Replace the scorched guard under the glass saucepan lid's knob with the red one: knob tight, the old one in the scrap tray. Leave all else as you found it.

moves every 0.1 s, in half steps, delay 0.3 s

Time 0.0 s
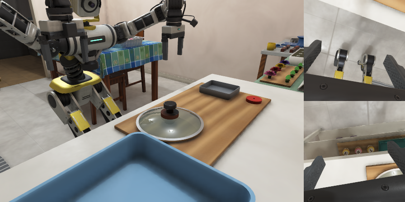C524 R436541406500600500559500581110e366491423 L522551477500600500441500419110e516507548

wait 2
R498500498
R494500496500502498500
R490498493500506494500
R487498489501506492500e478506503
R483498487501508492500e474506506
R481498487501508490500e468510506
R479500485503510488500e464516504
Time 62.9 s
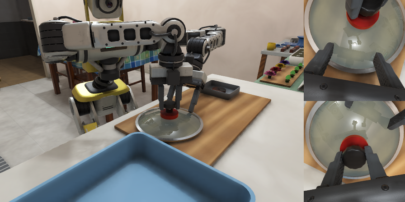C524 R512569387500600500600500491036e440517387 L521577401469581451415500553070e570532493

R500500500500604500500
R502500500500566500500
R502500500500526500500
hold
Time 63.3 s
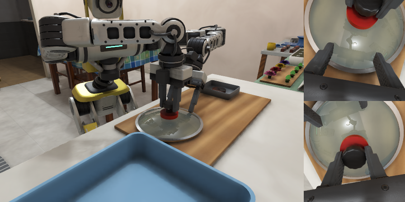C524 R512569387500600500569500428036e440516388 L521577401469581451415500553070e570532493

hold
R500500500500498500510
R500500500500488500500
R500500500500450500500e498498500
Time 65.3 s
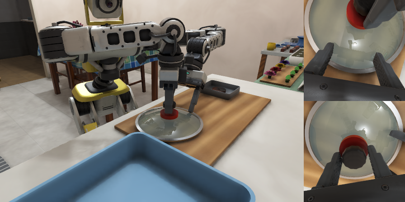C524 R512569387500600500505500600046e440521386 L521577401469581451415500553070e570532493

R500500500498388500500
R500500500500388500500
R500502500500386500500e498506498
R502500498500386500500
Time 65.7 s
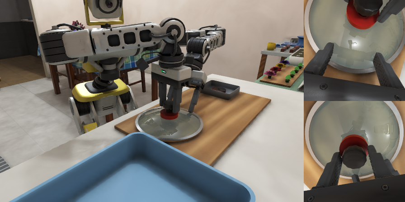C524 R512569387500600500422501563046e441523386 L521577401469581451415500553070e570532493

R500500500500386500500
R500502500500386500500e502502500
R500502500500394500500
R500500498500434500500
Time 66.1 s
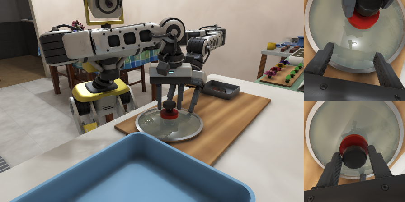C524 R512569387500600500401500485046e441525386 L521577401469581451415500553070e570532493

R498500500500476500460
R498500498500496500460
R500500500500508500460
R500500498500548500490
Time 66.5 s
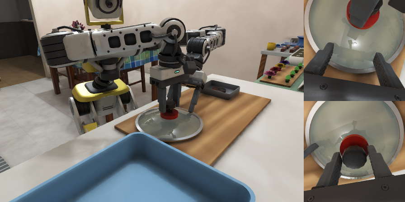C524 R512569387500600500427500431046e441525386 L521577401469581451415500553070e570532493

R500500498500588500490
R500500498500608500490e498492500
R500500498500612500500
R500500498500612500500
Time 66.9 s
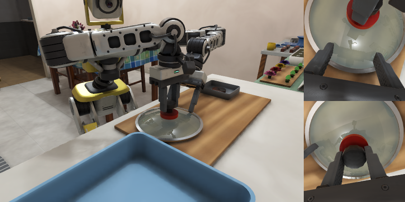C524 R512569387500600500414500449036e441525386 L521577401469581451415500553070e570532493

R500500498500612500500e496494500
R500500498500614500500
R500500498500614500500
R498500498500612500500e500488502
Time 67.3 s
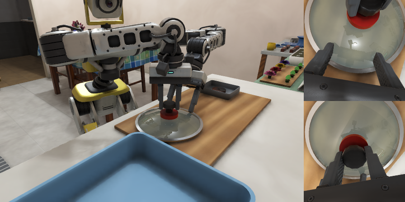C524 R512569387500600500404500527036e441524386 L521577401469581451415500553070e570532493

R498500498500612500500
R498500500500612500500
R498500500500612500500
R500500500500612500500e500488502
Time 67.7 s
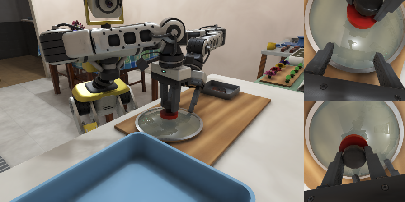C524 R512569387500600500455500589036e440522386 L521577401469581450415500553070e570532493

R500500500500612500500
R500500500500612500500
R500500500500612500500
R500500502500612500500e496490502
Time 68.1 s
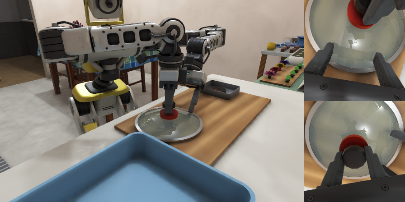C524 R512569386500600500535500594036e440521386 L521577401469581451415500553070e570532493

R500500502500612500500
R500500502500612500500e500486504
R500500502500612500500
R500500502500612500500
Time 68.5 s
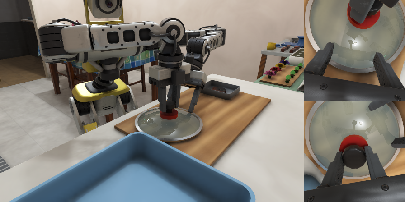C524 R512569386500600499592500538036e440519386 L521577401469581451415500553070e570532493

R502500502500612500500e500488504
R502500502500612500500
R502500502500604500500
R502500502500566500500
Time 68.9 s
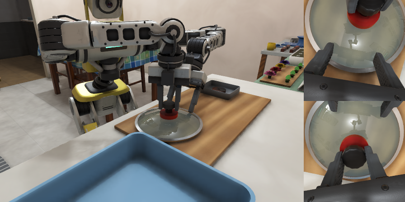C524 R512569386500600500591500458036e440517387 L521577401469581451415500553070e570532493

R502500502500526498500
hold
hold
R502500500500496500510
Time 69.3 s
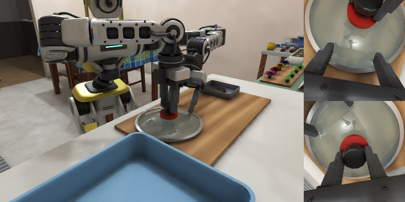C524 R512569386500600500551500414036e440516387 L521577401469581451415500553070e570532493

R502500500500486500500
R502500502500450498500e500498500
R502500502500410498500
R502500502500390500500
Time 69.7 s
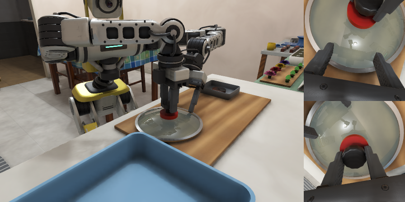C524 R512569386500600500552500415036e440516387 L521577401469581451415500553070e570532493

R502500502500386500500
R500502498500386500500e496510496
R500502498500386500500
R500500498500386500500
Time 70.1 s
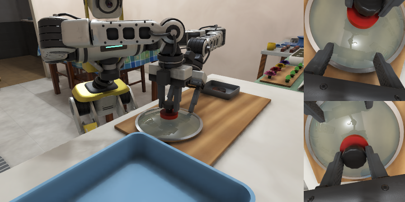C524 R512569387500600500593500463046e440518387 L521577401469581451415500553070e570532493

R500500500500386500500e500508498
R500500498500388500500
R500500500500388500500
R500500500500386500500e500506498
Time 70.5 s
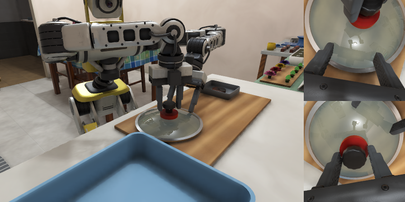C524 R512569387500600500590500544046e440520386 L521577401469581451415500553070e570532493

R500502500500386500500
R500500500500386500500
R500502500500386500500e502504500
R500500498500388500500
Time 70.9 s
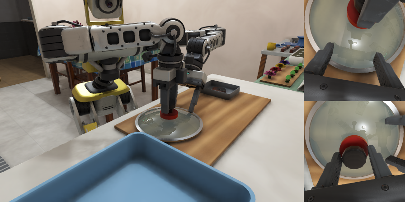C524 R512569387500600500538500593046e440521386 L521577401469581451415500553070e570532493

R502500500500388500500
R502500500500386500500
R500502500500386500500e500502500
R500500500500386500500
